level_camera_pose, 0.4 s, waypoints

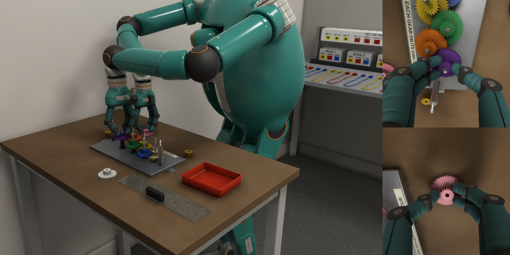R -165 483 1275, 1 100 1, 67 -1 74, 19, tips 0 -19 145, 12 18 147, -12 17 146. L -224 434 1127, 1 100 0, -67 1 -74, 13, tips 0 16 146, 12 -14 147, -12 -14 147. Base. Camera 506, 0 35 94, 100 0 0
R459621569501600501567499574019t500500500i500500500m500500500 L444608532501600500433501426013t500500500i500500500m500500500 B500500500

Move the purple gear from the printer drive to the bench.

R459619569501600501567499574021i500501500m500502500 L444605532501600500433501426000t500488495i500509496m500508496
